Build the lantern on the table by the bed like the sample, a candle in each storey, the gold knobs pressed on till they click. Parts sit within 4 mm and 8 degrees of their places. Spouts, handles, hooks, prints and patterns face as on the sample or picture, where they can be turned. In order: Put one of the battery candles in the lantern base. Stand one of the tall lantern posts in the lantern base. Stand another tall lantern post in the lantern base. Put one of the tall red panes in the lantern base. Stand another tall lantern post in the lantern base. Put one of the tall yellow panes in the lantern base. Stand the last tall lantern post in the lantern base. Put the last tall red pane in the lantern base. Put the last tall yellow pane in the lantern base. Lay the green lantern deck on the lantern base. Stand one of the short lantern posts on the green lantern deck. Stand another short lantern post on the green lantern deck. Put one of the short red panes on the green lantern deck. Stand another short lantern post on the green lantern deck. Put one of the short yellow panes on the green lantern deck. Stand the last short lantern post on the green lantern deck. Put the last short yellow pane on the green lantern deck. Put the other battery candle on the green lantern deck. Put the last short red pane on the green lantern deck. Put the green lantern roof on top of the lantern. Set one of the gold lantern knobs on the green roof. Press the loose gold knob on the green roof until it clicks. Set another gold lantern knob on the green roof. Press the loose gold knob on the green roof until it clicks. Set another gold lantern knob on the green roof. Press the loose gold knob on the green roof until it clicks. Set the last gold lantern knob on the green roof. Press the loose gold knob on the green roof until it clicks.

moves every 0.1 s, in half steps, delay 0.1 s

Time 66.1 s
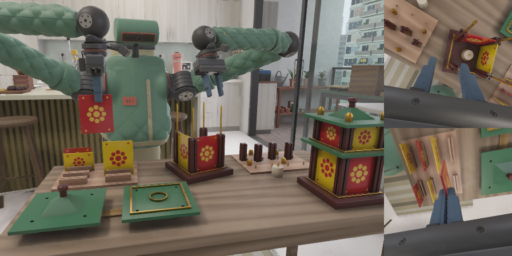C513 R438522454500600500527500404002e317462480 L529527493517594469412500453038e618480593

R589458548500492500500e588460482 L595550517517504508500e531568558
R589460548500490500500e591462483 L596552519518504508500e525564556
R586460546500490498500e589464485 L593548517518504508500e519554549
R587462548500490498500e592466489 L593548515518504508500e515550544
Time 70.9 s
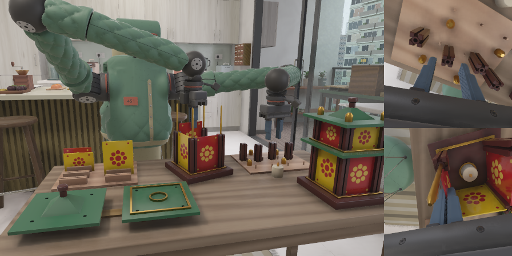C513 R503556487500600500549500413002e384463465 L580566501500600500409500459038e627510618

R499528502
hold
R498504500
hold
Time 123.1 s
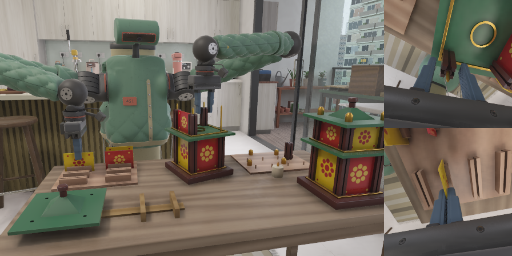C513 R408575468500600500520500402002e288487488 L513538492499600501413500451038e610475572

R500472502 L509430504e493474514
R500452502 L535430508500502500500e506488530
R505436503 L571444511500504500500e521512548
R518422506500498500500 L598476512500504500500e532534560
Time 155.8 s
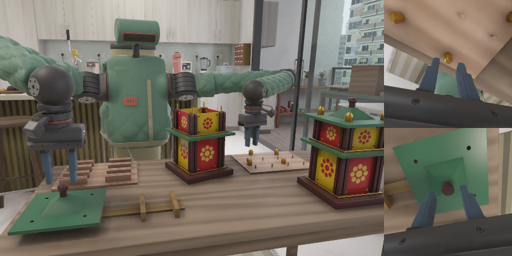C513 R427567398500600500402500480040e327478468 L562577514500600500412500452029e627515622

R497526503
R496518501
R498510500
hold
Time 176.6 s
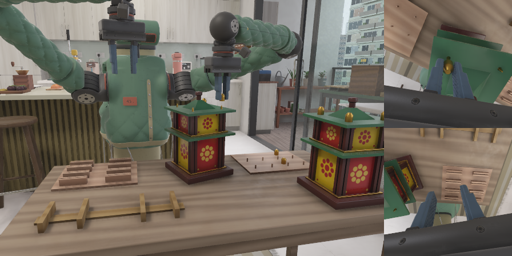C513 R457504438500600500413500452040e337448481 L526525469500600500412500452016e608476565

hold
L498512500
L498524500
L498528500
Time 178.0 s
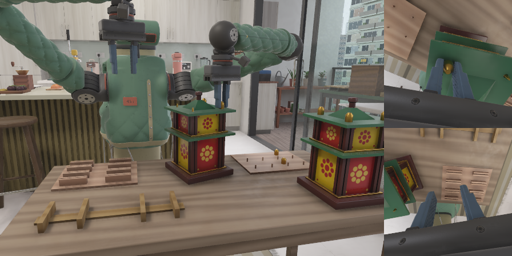C513 R456504438500600500413500452040e337448481 L526531469500600500412500452016e608478565

L497500503
hold
hold
L498500500
L498500500500500500510
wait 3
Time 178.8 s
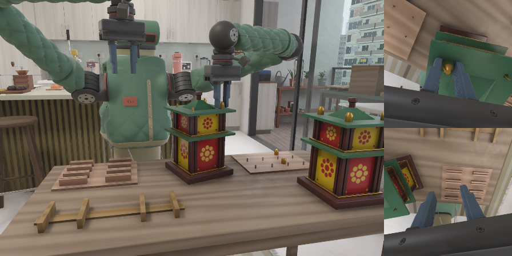C513 R456504438500600500413500452040e337448481 L526531469500600500412500452026e608478565

L497498503
L497486503
L498474500
L498472500
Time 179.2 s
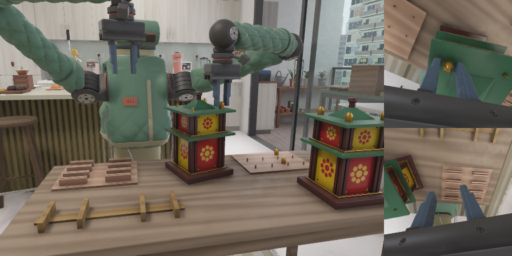C513 R457504438500600500413500452040e337448481 L526528469500600500412500452026e608477565

L496476501
hold
L499496502
hold
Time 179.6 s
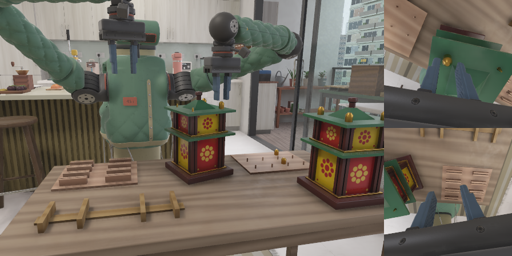C513 R456504438500600500413500452040e337448481 L526525469500600500412500452026e608476565

hold
L498500500500500500474
hold
hold
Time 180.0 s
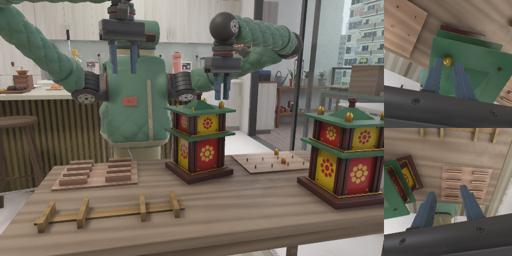C513 R456504438500600500413500452040e337448481 L526525469500600500412500452000e608477565

hold
L497502503
L497504503
L498508500
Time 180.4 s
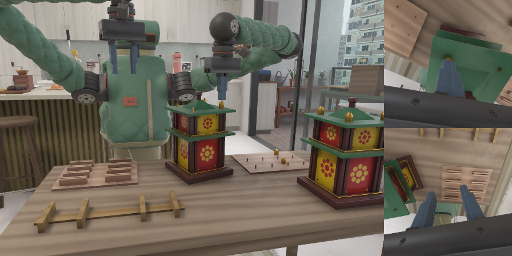C513 R456504438500600500413500452040e337448481 L526525469500600500412500452000e608477565

L498514500
L498518500e495500489
L497522503
L497530503
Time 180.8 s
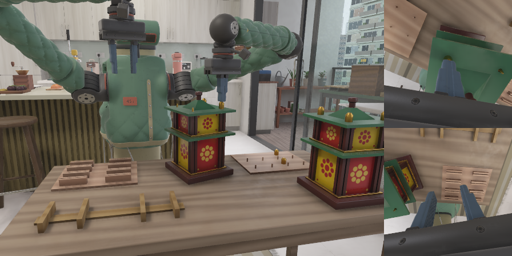C513 R456504438500600500413500452040e337448481 L526526469500600499412500452000e608476565

L499536502
L498542500
hold
L496538501
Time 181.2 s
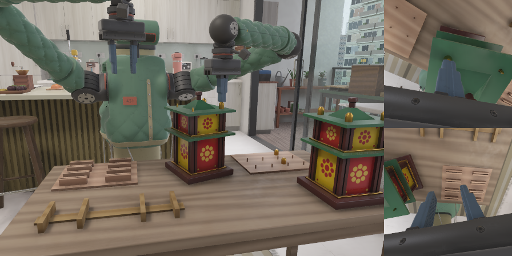C513 R456504438500600500413500452040e337448480 L526527469500600499412500452000e608477565

L497524503
L497508503
L497496503
L497486503e492490494
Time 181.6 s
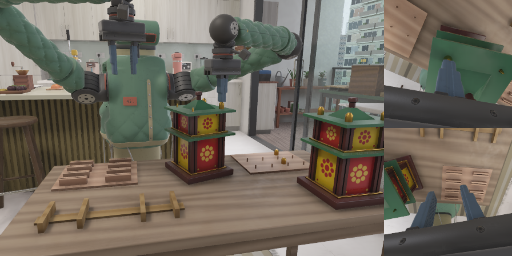C513 R457505437500600500412500452040e337448480 L526527468500600500412500452000e608477565

L497484503
hold
hold
hold
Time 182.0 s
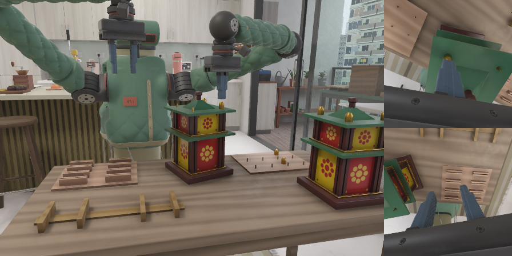C513 R456504438500600500413500452040e337448481 L526524469500600500412500452000e607476565

hold
L499498502500500500528
L503482503
L512470507
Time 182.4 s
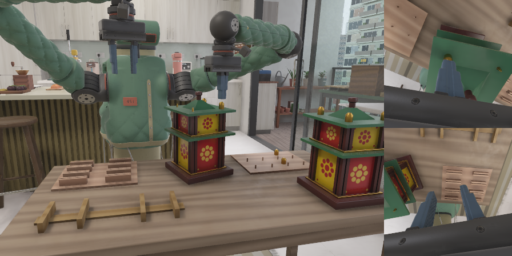C513 R457504438500600500413500452040e337448481 L527523469500600500412500452018e608475566

L539482517
L567508526e525522541
L582536531e531534548
L582552529e533544547
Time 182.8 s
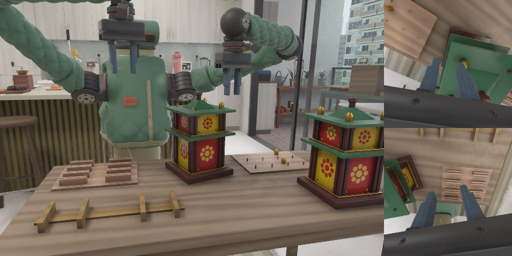C513 R456504438500600500413500452040e337448481 L539524473500600500412500452028e613480575

L584560528e533550549
L582560529e529548550
L580560529e525546549
L578560530e523546548
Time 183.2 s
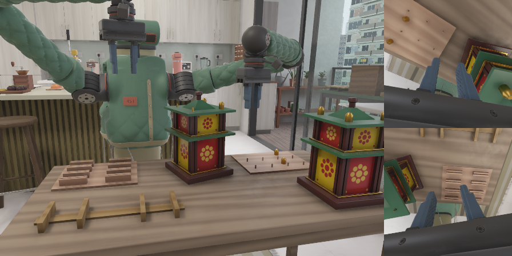C513 R456504438500600500412500452040e337448481 L557536479500600500412499452028e620490588

L577562528e520544546
L575566526e517542543
L575572526
L569574526
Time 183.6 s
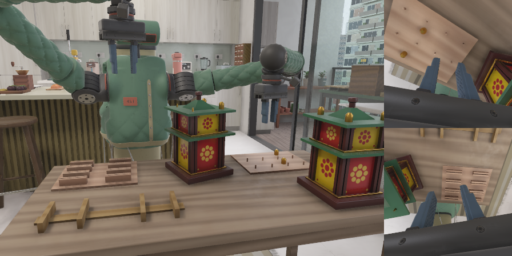C513 R456504438500600500413500452040e337448481 L573550484499600500412499452028e624500600

L562580523
L555586521e507530527
L541584514
L527574510
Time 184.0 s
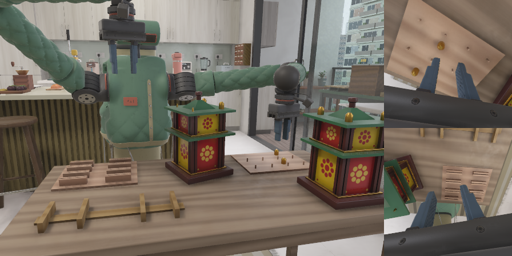C513 R457504438500600500412500452040e337448481 L585568488500600500412499452028e626508608

L512558507
L503538503
L499518502
hold
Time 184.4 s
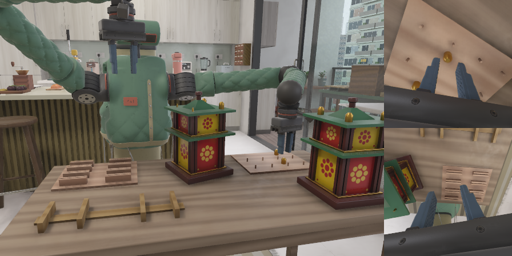C513 R457504438500600500413500452040e337448481 L587577489500600500412500452028e627511609

hold
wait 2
L498512500
L498526500
L498536500
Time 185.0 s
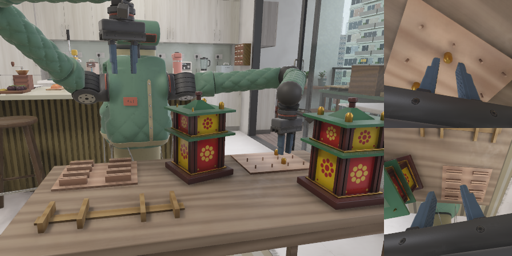C513 R456504438500600500413500452040e337448481 L587578489500600500412500452028e627512609

L498534500
L498526500
L499518502
L497510503
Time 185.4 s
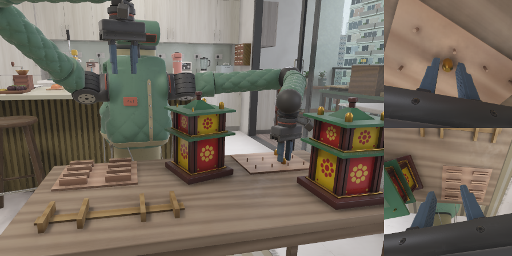C513 R457504438500600500413500452040e337448481 L587585489500600500412500452028e627513608

hold
L498500500
hold
L498500500500500500472
hold
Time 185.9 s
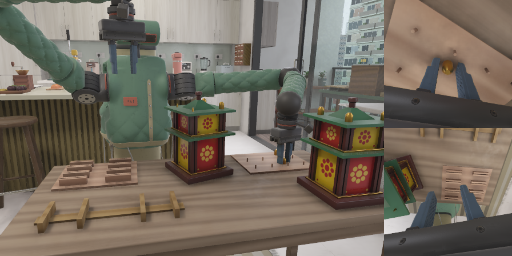C513 R456504438500600500413500452040e337448481 L587585489500600500412500452028e627513608

hold
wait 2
L499498502
L499494502
L499480502e497484488
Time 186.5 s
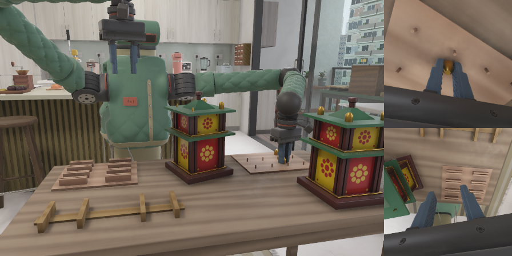C513 R457504438500600500413500452040e337448481 L587585489500600500412500452016e627513608

L498462500e498482490
L494438500e498482490
L489420497e497478486
L478408493e495470479
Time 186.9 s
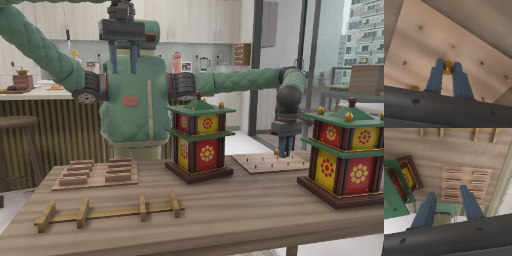C513 R456504438500600500413500452040e336448481 L587576489500600500412500452016e627510608

L466398488e492462469
L452402483
L441404480
L432418476
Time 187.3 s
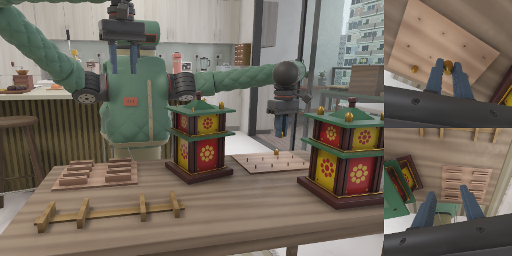C513 R456504438500600500412500452040e337448481 L579555485500600500412500452016e625502602

L427424473e481450435
L420430469e475442428
L413434468
L409440468
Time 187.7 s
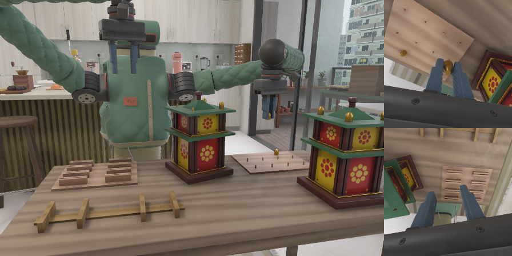C513 R457504438500600500413500452040e337448481 L564539479500600500412500452016e621492590

L407446468e465450420
L409452466e461446421
L406450464e456448418
L404452465e452450419
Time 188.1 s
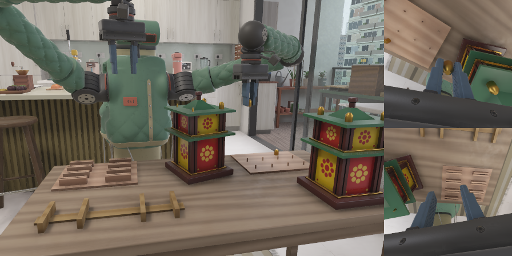C513 R457504438500600500413500452040e337448481 L545528472500600500412500452016e613481575

L402452465500498498500
L402456465
L402464465500500500500e442460420
L397476462e438462419
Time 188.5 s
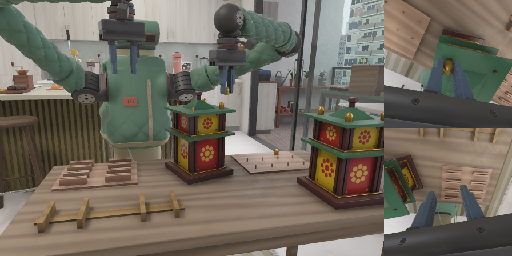C513 R456504438500600500413500452040e337448481 L524518464501600500413501451016e602471559

L402492463e440472420
L416522470e451490428
L439546479e465504443
L466550488
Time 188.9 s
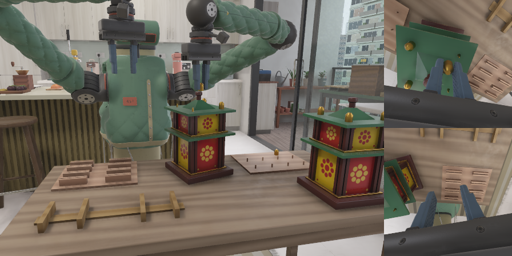C513 R456504438500600500413500452040e337448481 L506519457501600500413501451016e593467546

L487536497
L499520502
hold
hold
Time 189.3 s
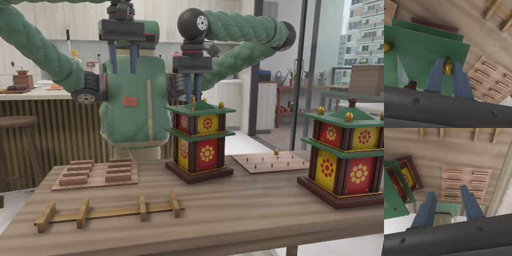C513 R456504438500600500413500452040e337448481 L503525456500600500413500451016e592469544

hold
L498512500
L500524500
L500528502
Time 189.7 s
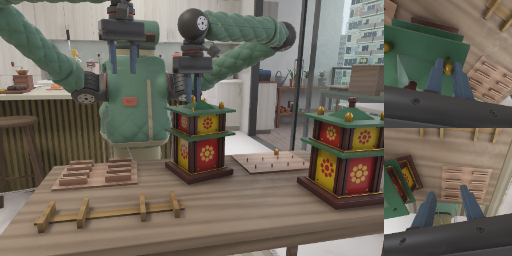C513 R456504438500600500412500452040e337448481 L503527456501600500413500451016e593470544

L499524502
L499520502e498508490
L499516502e495506489
L498510500e498504492
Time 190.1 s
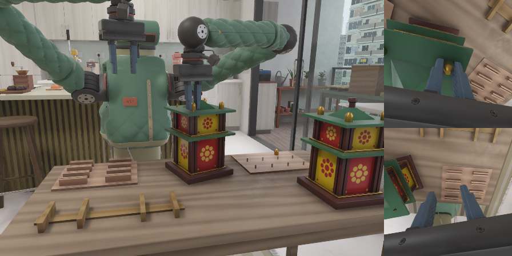C513 R456504438500600500413500452040e337448481 L503531456500600500413500451016e593472544

hold
hold
hold
L498502500
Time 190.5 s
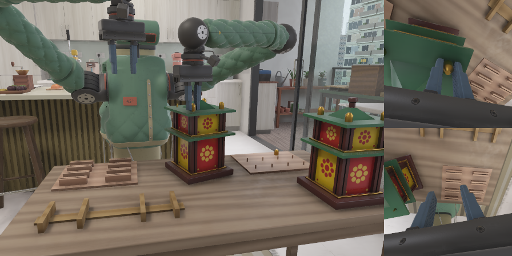C513 R456504438500600500413500452040e337448481 L503531456500600500413500451016e593472544

hold
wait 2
L499500502
hold
hold
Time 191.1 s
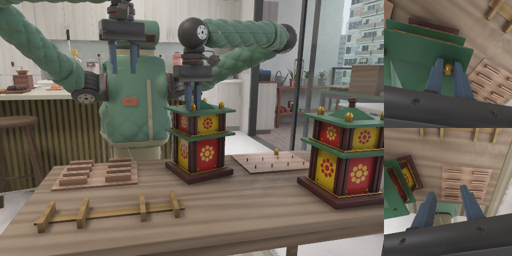C513 R456504438500600500413500452040e337448481 L503531456500600500413500451016e593472544

hold
L499500502500500500510
hold
hold
hold
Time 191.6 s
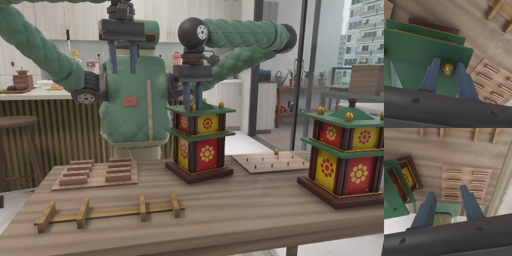C513 R456504438500600500413500452040e337448481 L503531456500600500413500451026e593472544

hold
L498494500
L498482500
L499472502
L499472502
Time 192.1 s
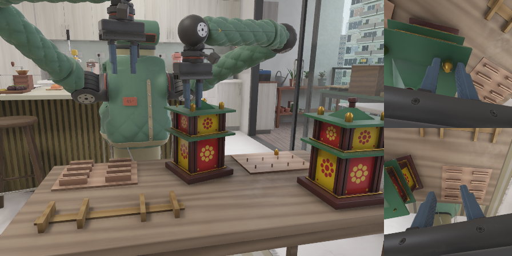C513 R456504438500600500413500452040e337448481 L503528455500600500413500451026e593471544

L499480502
hold
hold
hold
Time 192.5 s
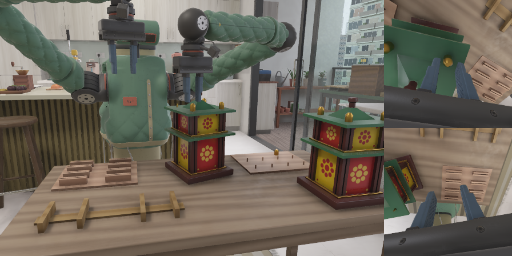C513 R456504438500600500413500452040e337448481 L503525455500600500413500451026e593470544

L499500502
L499500502500500500474
hold
hold
hold
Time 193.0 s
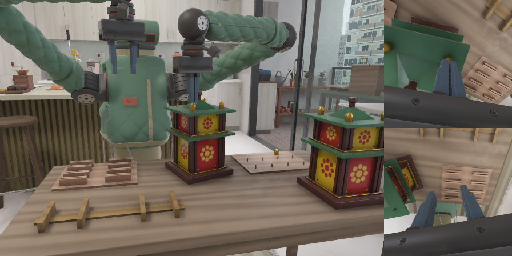C513 R456504438500600500413500452040e337448481 L503525456500600500413500451000e593470544

hold
L499504502
L499510502
L499514502
L499518502e496504491
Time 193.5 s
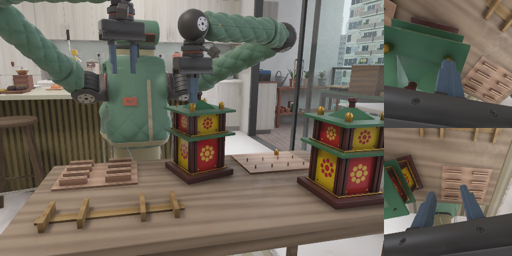C513 R456504438500600500413500452040e337448481 L503526456500600500413500451000e593471544

L499524502
L499532502500500500500
L498538500
L498542500
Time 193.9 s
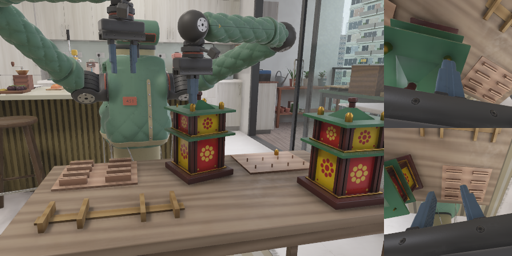C513 R456504438500600500413500452040e337448480 L503526456500600499413500451000e593470544

L498542500
L499538502
L499524502
L499510502
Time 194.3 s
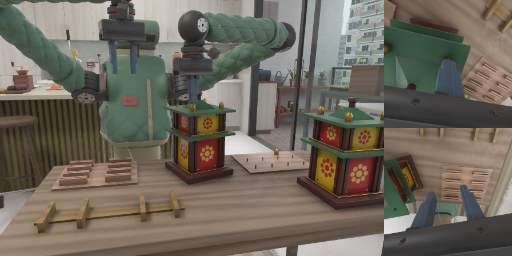C513 R456505438500600500413500452040e337448480 L503527456500600499413500451000e593471544

L499496502e495496495
L499486502e493490498
L497484503
hold
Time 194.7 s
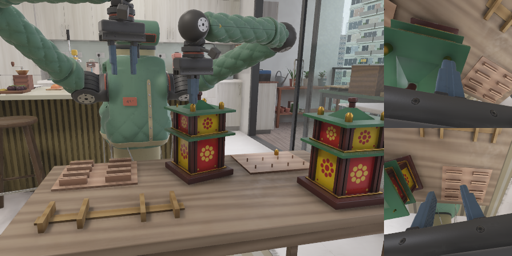C513 R456505437500600500412500452040e337448481 L503525455500600500413500451000e592469544

hold
hold
hold
hold
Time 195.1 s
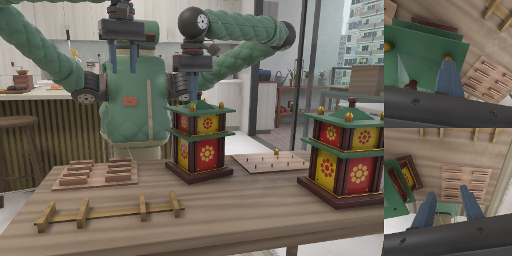C513 R456504438500600500413500452040e337448481 L503524456500600500413500451000e592469545

L500502502
hold
hold
L499498502500500500528
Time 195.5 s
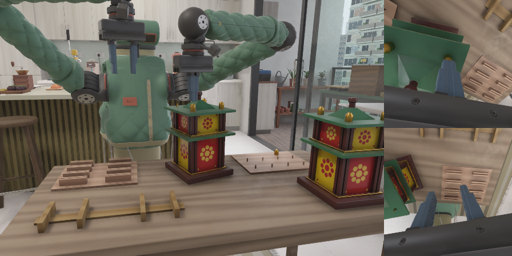C513 R456504438500600500413500452040e337448481 L503525456500600500413500451000e593469545

L501480504
L506460507
L528446522e510488524
L551448539e526492545
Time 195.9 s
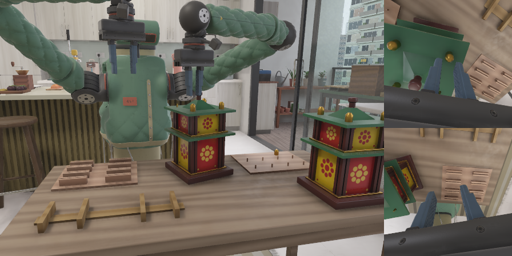C513 R456504438500600500413500452040e337448481 L506518457500600500413500451028e594467548

L574474553e543510561
L586506563e555530569
L586532563e557542570
L583542559e553546569
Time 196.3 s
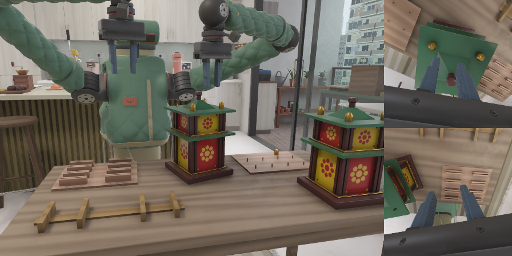C513 R456504438500600500412500452040e337448481 L522516469500600500413500451028e605472564

L583548559e551550571
L583548559e548552574
L579548560e541550572
L582552562e540556576
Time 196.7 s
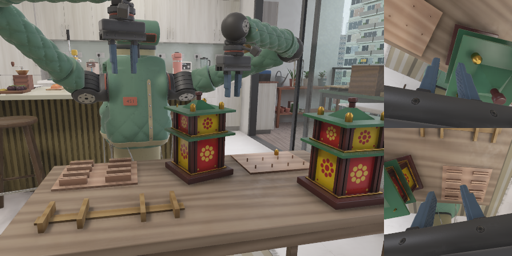C513 R456504438500600500412500452040e337448481 L540527481500600500413500451028e616483582

L579548558e536556575
L581550558e531554579
L579550558
L579550558
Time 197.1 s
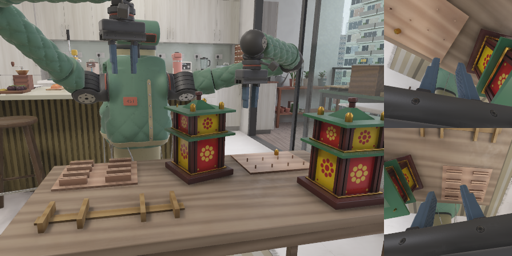C513 R457504438500600500412500452040e337448481 L558537493500600500413500451028e623495601

L579556558
L576560555
L574566553
L568568549
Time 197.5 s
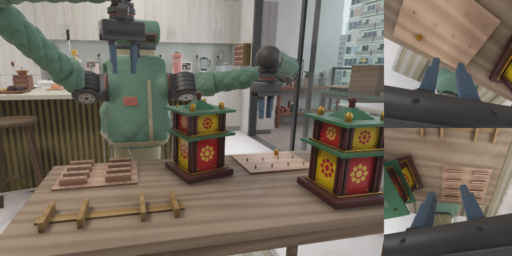C513 R457504438500600500412500452040e337448481 L575550505500600500413500451028e627509619

L563578546
L556586541
L543588532
L528582522
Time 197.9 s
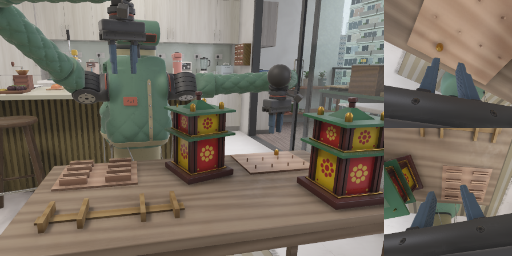C513 R456504438500600500412500452040e337448481 L587567513500600500413500451028e627520633

L513564511
L503542505
L499520502
hold
